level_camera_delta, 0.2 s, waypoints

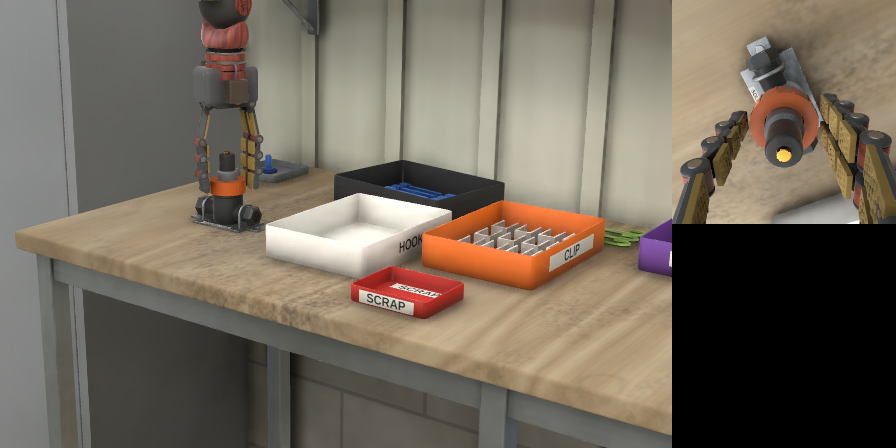R -171 428 1751, 0 100 -1, 86 1 52, 66. Camera 505, 0 28 96, 100 -1 0

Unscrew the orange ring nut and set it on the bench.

R500500500500507500480
